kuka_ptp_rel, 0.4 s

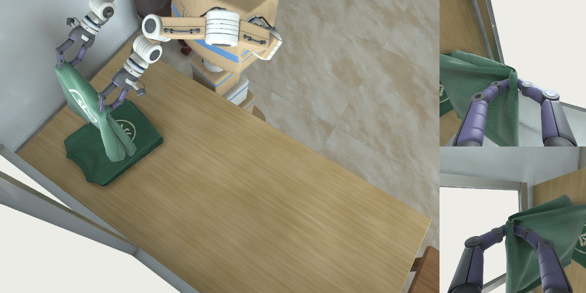R joints 137 9 -117 94 -62 -17 -6, 592 -127 1185, 87 -1 -49, -49 0 -87, 3, tips 0 -13 144, 0 7 143. L joints 141 2 -124 92 -56 -13 -1, 593 106 1185, 87 1 -49, 49 0 87, 3, tips 0 11 144, 0 -9 144. Torso joints 473. Base. Camera 699 738 2117, -28 -28 -92, -72 69 1

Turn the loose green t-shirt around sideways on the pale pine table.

R: PTP_REL {A1 -4.85, A2 -2.21, A3 -2.87, A4 -8.16, A5 6.46, A6 -4.94, A7 -5.80}
R: GRIP(0.0)
L: PTP_REL {A1 -5.77, A2 -0.25, A3 -1.58, A4 -7.59, A5 3.85, A6 -5.28, A7 -6.00}
L: GRIP(0.0)
